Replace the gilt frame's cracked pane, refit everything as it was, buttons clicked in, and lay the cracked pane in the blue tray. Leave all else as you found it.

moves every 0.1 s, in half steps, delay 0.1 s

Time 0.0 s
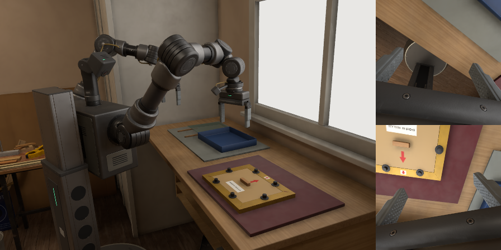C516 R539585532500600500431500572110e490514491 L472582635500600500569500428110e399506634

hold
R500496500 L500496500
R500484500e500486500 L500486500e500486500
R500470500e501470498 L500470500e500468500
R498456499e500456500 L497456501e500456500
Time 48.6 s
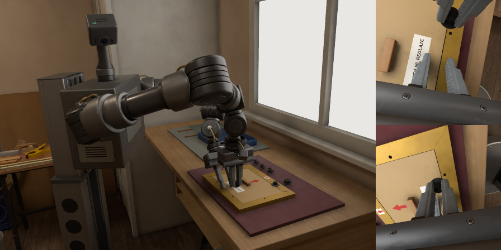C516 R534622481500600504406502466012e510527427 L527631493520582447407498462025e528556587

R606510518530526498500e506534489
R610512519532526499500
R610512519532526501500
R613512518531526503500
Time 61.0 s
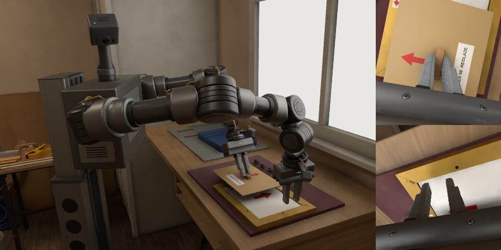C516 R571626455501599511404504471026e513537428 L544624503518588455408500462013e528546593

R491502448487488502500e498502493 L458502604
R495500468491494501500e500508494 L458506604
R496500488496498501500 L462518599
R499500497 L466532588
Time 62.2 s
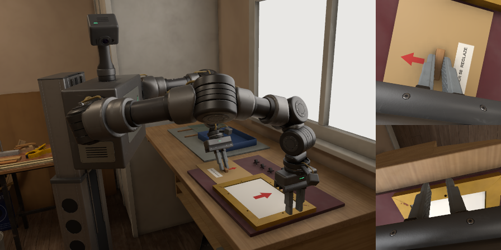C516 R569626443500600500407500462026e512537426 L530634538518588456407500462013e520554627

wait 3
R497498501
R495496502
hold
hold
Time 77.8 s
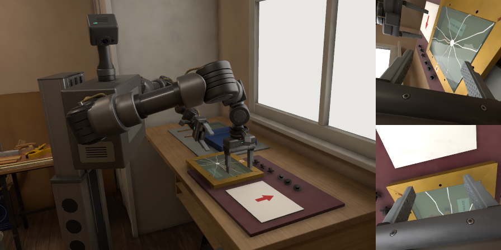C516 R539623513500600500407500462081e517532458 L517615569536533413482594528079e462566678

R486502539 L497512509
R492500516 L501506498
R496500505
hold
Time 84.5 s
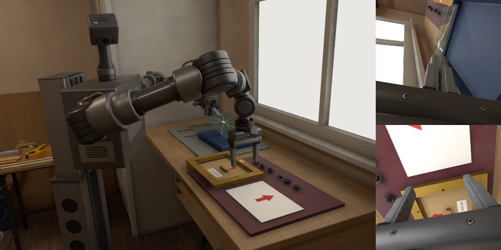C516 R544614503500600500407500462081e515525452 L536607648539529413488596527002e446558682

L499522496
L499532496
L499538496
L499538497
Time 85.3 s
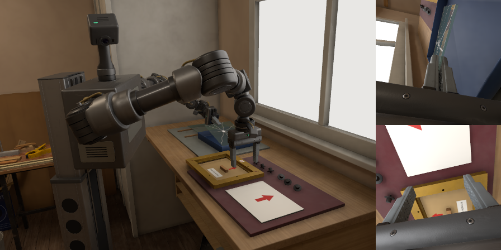C516 R544614503500600500407500462081e515525452 L536620647538529412488596527002e450562681

hold
hold
hold
hold
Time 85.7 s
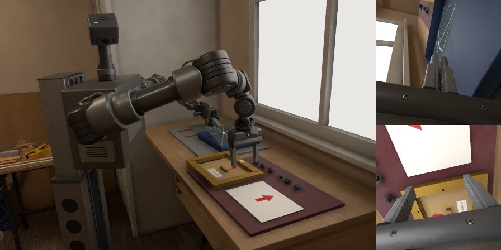C516 R544614503500600500407500462081e515525452 L536622647538529412488596527002e451563681

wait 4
L498498499500500500540
L498498499500500500540
L500498500500500500540
L500498500500500500540
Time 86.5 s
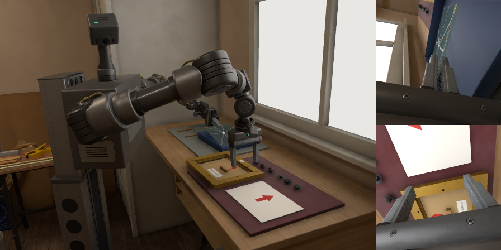C516 R544614503500600500407500462081e515525452 L536622647538529412488596527012e451563681

hold
hold
hold
hold
L500500500502500501500
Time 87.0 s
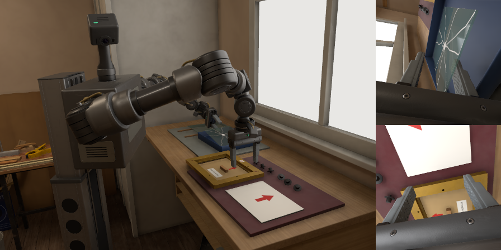C516 R544614503500600500407500462081e515525452 L536622647538529412488596527045e451563681

L500502500508500503500
L500506500517498506500
L500512500527498512500
R500500500500494500500 L496514501533500514500
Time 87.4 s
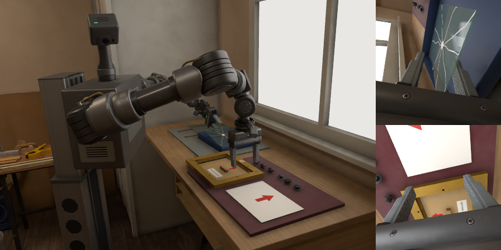C516 R544614503500600500407500462081e515525452 L536623647538538416485593534045e451562681

R502500501500486500500 L495514502531502514500
R506502500500472500500 L497516503531502514500
R510506502500452500500 L498516506532500516500
R512508502500436500500 L496516505534500517500
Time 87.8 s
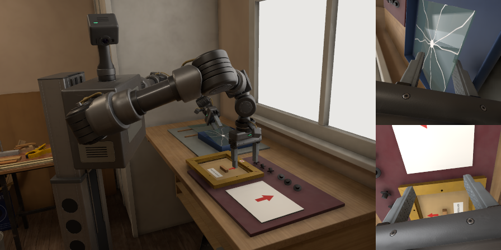C516 R545614503500600500414500449081e515524452 L536626648533559427476580555045e452559681

R512508502500430500500 L496516505531500514500
R513508500501428498500 L497514503529502513500
R515508501501428498500 L496516505533500514500
R515508501500430500500e495486519 L499514504533500514500
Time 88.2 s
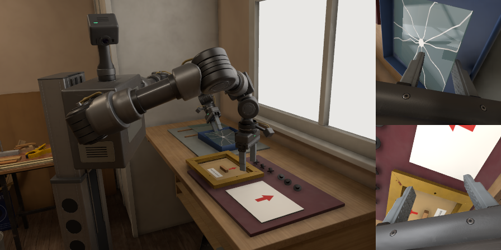C516 R547616503500600500444500417081e515523455 L535629649527575440470566569045e455558680

R512508502500428500500 L499512504527500512500
R512506502500428500500 L498498506518500509500
R512506502501428498500 L494482511509500503500
R512508502501428498500 L492458516504500501500
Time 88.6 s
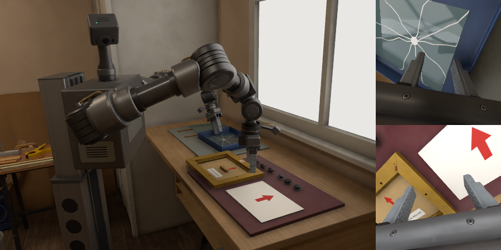C516 R550618504500600500499500400081e514521459 L534630650519588456465548580045e460558679

R515508501500430500500 L487438523
R515506501500430500500e502504513 L490432522
R514506503501428498500e504508508 L495442513
R514508503501428498500e505514504 L509464480502496505500
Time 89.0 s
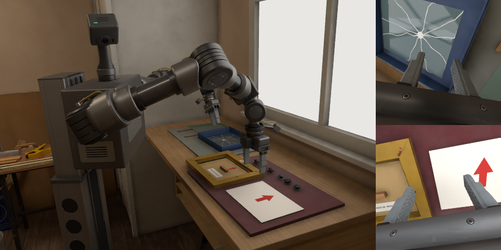C516 R553619504500600500543500410081e514521462 L532620654519588457464547581045e458555679

R513510500500430500500e504512508 L528486436507490511500
R513508500500438500500e504512506 L543502399510484512500e563490478
R511506500500454500500e504510501 L553506379510482512500e582480468
R504504499500472500500 L554506371512480513500e598470453
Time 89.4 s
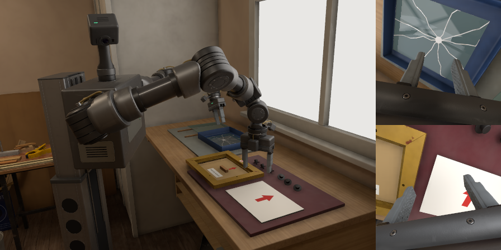C516 R555621505500600500581500441081e514523464 L537616643517591462457541580045e466554677

L553506372512478515500e607462441
L553506372512478513500e612462426
R500498500500500500500 L553506372512480513500e613460412
L556506371513480511500e613464396
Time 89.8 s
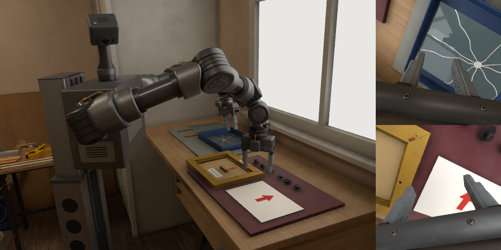C516 R556621505500600500587500452081e515524464 L550617613512596474440528575045e488546665

L556506371513478511500e605460383
L555506373514478509500e596468371
L553504372514478509500e586470359
L551506372514478509500e577476341
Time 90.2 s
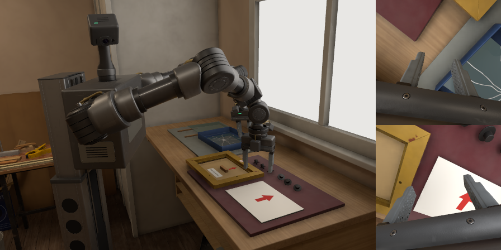C516 R556621505500600500588500452081e515524464 L562619587507599485427515567045e510539641

L553506372514478507500e565484330
L553506372514478507500e548488315
L554506375514480507500e532502301
L546504393511482504500e515514320
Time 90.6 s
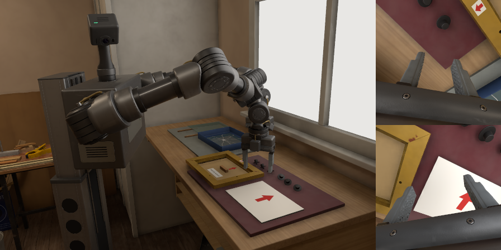C516 R556621505500600500588500452081e515524464 L574620560502600496416504555045e524535605

L529502426508488503500
L516500463504494499500
L506500489
hold
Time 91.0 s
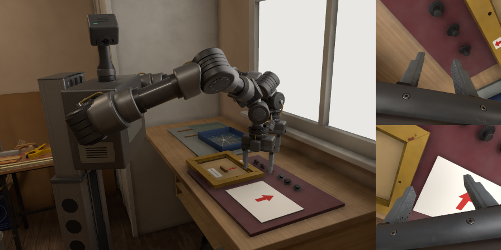C516 R556621505500600501588500452081e515524464 L579620547500600501412499548045e526538576

hold
L501500498
hold
hold
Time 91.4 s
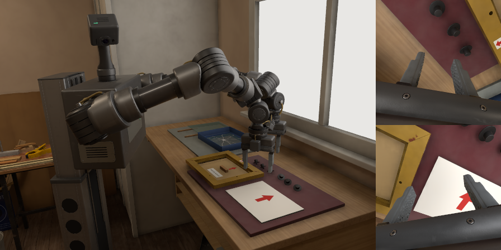C516 R556621505500600500588500452081e515524464 L579621547500600501413500548045e526538576

hold
hold
hold
L499500502
hold
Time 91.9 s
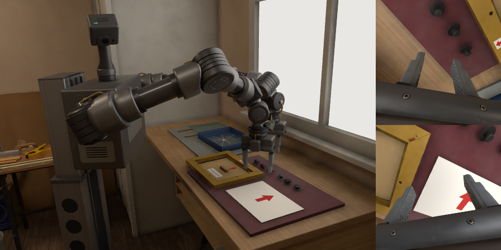C516 R556621505500600500588500452081e515524464 L579621547500600501413500549045e526538576

hold
hold
B496500500
B484500500
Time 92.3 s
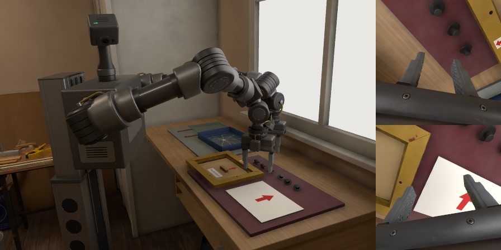C516 R556621505500600500588500452081e515524464 L579621547500600501413500548045e526538576

B468500499
B455500498
B450500497
B453500498
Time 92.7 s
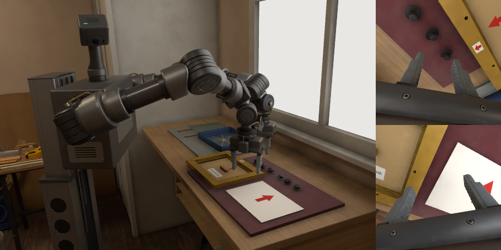C516 R546622506499600500588501452081e502524465 L569622548499600501412499548045e513538578

R494498500501500498500 B462500498
R511508500 B478500498
B493500501
B501500508
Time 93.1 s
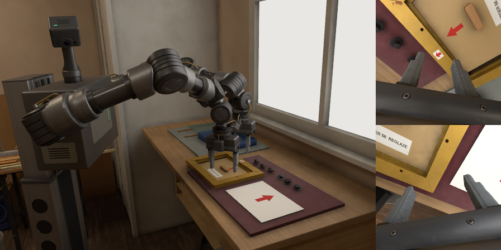C516 R526620506501600501587499451081e486524465 L549620548501600501413501549045e497538578

B502500518
B500500527
B499500535
R499498504 L499500504 B500500542
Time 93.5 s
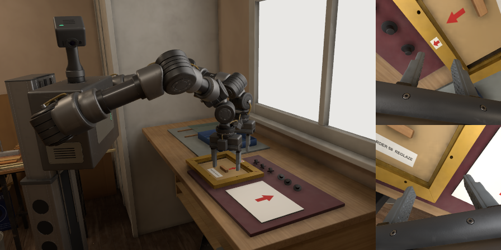C516 R528621514500600501590500456081e488524470 L549620558500600501410500544045e495538583

B500500549
B500500555
B500500561
R497498503 L495496502 B500500567
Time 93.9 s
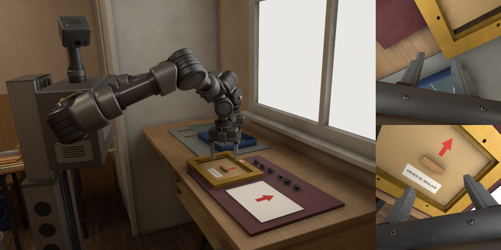C516 R528621537500600501596500471081e495524486 L542621583500600501404500529045e486538599

B500500571
L499500502 B501500575
B501500578
L499500502 B500500580
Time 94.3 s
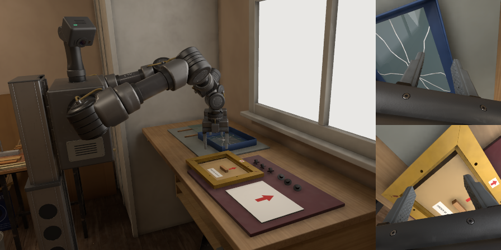C516 R522621569500600501600500493081e501524511 L525621617500600501400500507045e468538619

B500500580
B500500580
R498498499 B500500580
B500500578
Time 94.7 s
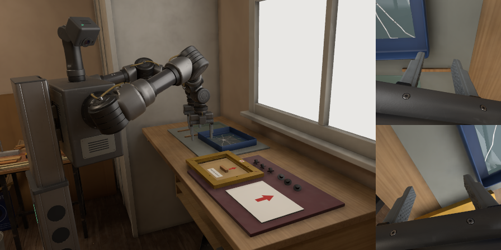C516 R507621602500600501598500518081e501524541 L498621650500600501402500483045e442538637

B500500576
B500500572
B500500567
B500500562
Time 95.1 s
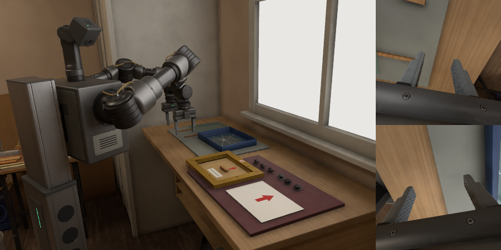C516 R489621626500600500593500537081e495524567 L471621670500600501407500463045e414538648

R503500499 B500500555
L503500497 B501500548
B501500540
R503500497 B500500533
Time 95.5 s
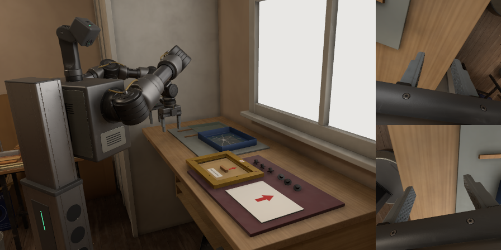C516 R470621642500600500585500553081e486524586 L445621683500600501415500448045e393538651

B500500525
L501498498 B500500517
L503498499 B500500508
R503500499 B504500499
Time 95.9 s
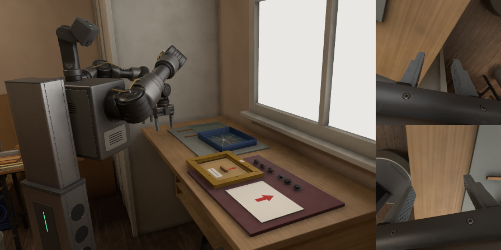C516 R460621649500600500580500560081e481524594 L431621688500600501420500441045e383538652

B513500491
B524500485
L505504504 B535499479
L505506504 B545499473
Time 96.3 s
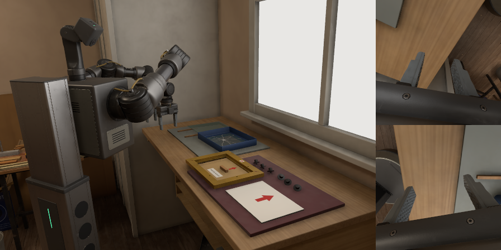C516 R466620651500600501582500558081e485524597 L437620691500600501418500442045e388538656

R506504502 L506504502 B552499469
B557498466
B561498462
B561498464
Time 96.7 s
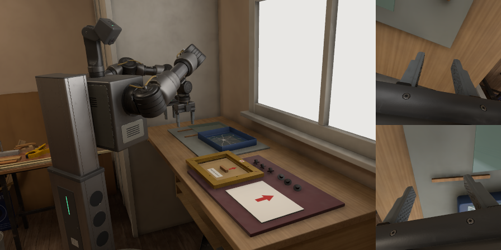C516 R489621663500600501587500550081e503524606 L465621704500600501413500451045e413538674

B560498464
B556498466
B551498469
B542499475
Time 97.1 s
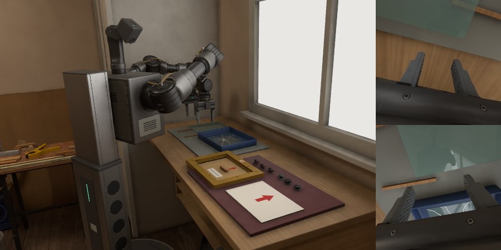C516 R521621674499600500592500539081e525524614 L502621718499600501408500462045e443538692

B533499481
R494496498 B522499487
L494496498 B511500493
R494496498
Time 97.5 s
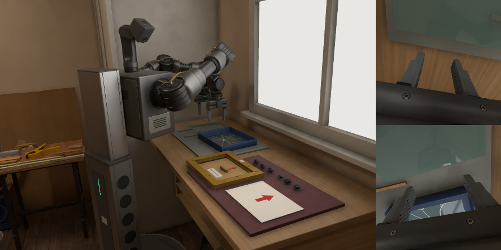C516 R535622677499600500594501534081e538524618 L518621722499600501406499466045e461538701

hold
hold
hold
hold
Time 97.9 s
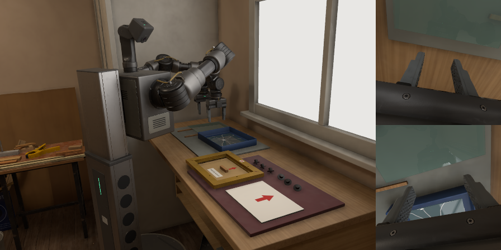C516 R535621677500600501594500534081e538524619 L518621722500600501406500467045e461538702

R500500500
hold
hold
hold
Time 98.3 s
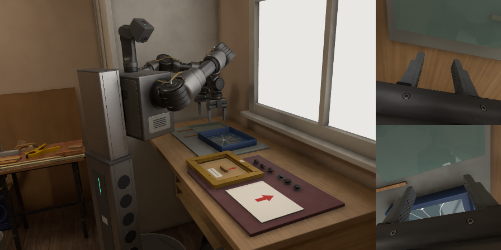C516 R535621677500600501594500533081e538524619 L519621722500600501406500467045e461538702

hold
R499506497499498502500 L497506497499498502535
R495514496499498504500 L492512493499498504500
R494526493498496506500 L489526490498496506500
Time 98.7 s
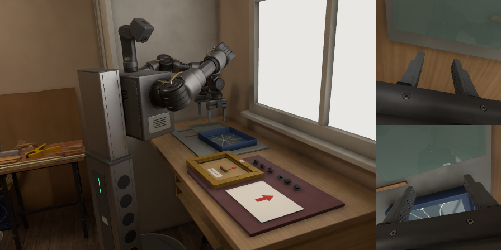C516 R535622677499600500594501534081e538524619 L518622722499600500406499466052e461538702

R493536491498496506500 L488536487498496506500
R494542493498496506500 L490542488498496506500
R495542496499496504500 L491540490499496504500
R497540497 L494540493
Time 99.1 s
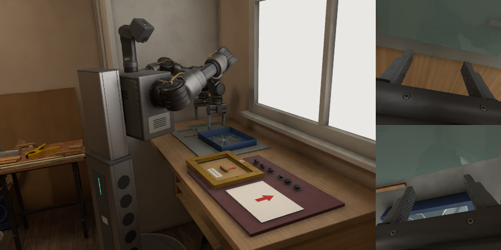C516 R533630675495600499593505537081e540529619 L516629719495600499407495463080e462543702

R499536497e512538502 L497538497
R497526501 L499528497
R499516504 L501514496
R497506508 L503504491
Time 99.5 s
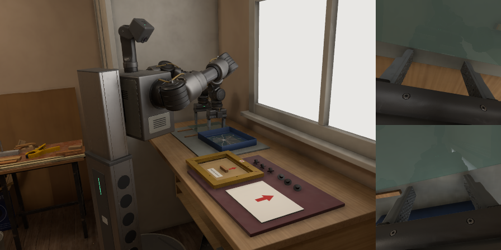C516 R533636675495600498593506537081e541536620 L515636719494600499407494463080e463548703

R494500511 L504500489
R494498511 L504500489
R495498509 L504500489
R495494509 L504496489
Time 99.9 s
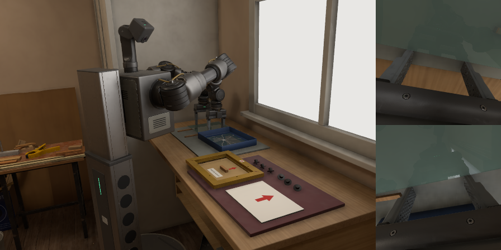C516 R533637676495600498593506537081e540537622 L516636718494600500407494462080e463548702

R495486509 L504488489
R495468509 L506470489
R495454509 L504454489
R495444509505500498500 L504444489498500495500
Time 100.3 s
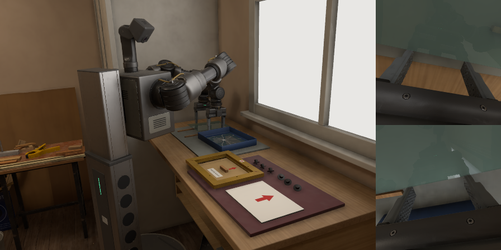C516 R533634676495600497593506537081e539535622 L516634718494600500407494463080e463546702

R495444509507500494500 L504446489499500491500e474454518
R494454511507500494500 L504458489499500491500e475458516
R494468511506500496500 L504472489496500492500e481470512
R495482509 L506486489496500494500e489484507
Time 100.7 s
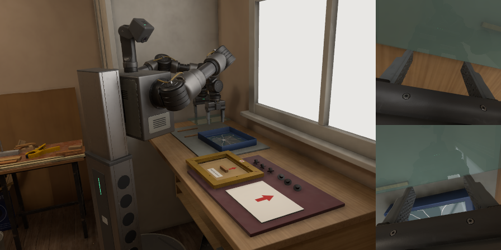C516 R533624676500600499593501538081e538528620 L516623718498600502407499462080e459538705

hold
hold
hold
L504498489
hold
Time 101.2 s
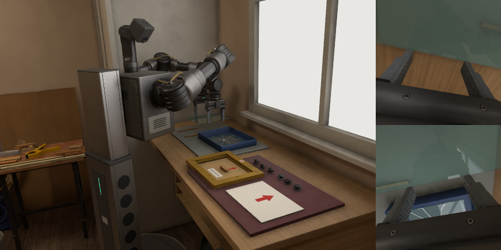C516 R533622676500600499593500538081e538526619 L516622718499600502407500462080e458536705

hold
B497500502
B489500507
B477500515
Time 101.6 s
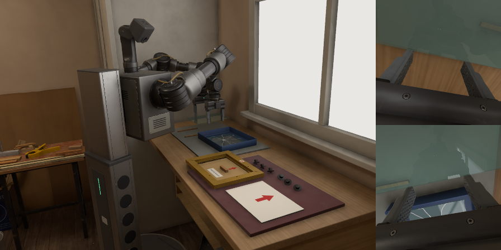C516 R533623676500600499593500538081e538526619 L515622718499600501407500462080e457536705

B465499524
R485490505504500499500 L497492486 B455499531
B446498535
B440498538
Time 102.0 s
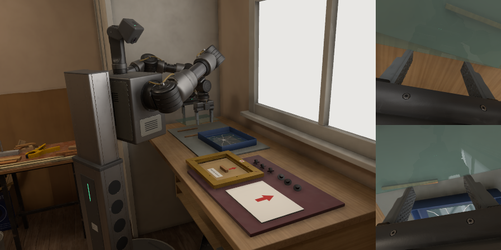C516 R513623672501600499589500545081e525526616 L492622712499600501411500455080e439536697

B438498539
L507498488 B438498539
B440498539
B444498536
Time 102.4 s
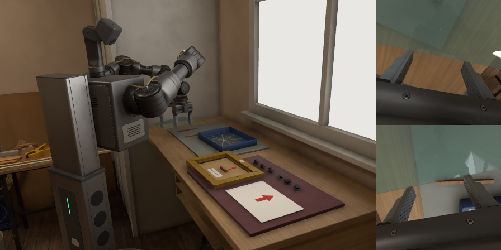C516 R483622661501600499583500556081e502526608 L457622699499600502417500444080e407535677

B450498532
B459499526
B469499519
B481499512
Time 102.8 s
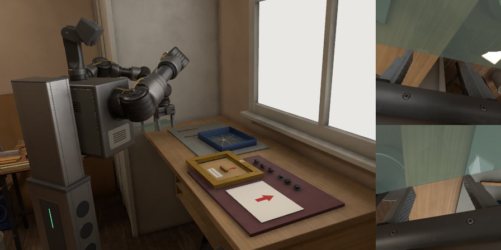C516 R461622651501600499577499563081e484526599 L432621686499600502423501437080e382535659

R497500509 L513502494 B493500503
B500500495
B501500487
B500500478
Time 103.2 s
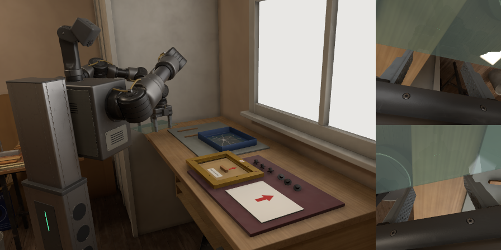C516 R459622649501600499577500563081e481526596 L431622684499600501423500436080e378535654

L509496486 B500500469
R493494502 L509496486 B500500461
B500500453
B500500446
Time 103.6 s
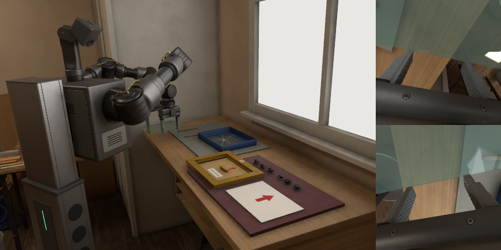C516 R471622640501600499583500555081e487526588 L447622678499600502417500445080e389535654

R495498507 L510500489498502499500 B500500441
B500500435
R493496506504500501500 B500500430
R495496507 B500500425
